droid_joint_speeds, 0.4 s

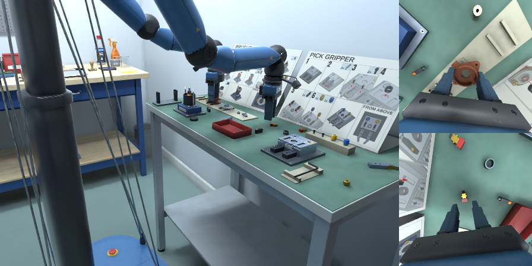R joints 10 25 66 0 -92 -120, 577 -300 41, 0 0 -100, -94 -34 0, 32. L joints -16 40 40 0 -80 -49, 625 54 38, 0 0 -100, 91 42 0, 52. Torso joints 843. Base. Camera -353 -926 380, 63 69 -36, 74 -67 1

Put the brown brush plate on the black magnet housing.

[0.00, 0.00, 0.00, 0.00, 0.00, 0.00, 0.65, -0.09, -0.47, 1.17, 0.00, -0.70, 0.09, 0.54, 0.000, 0.000, 0.000, 0.000]
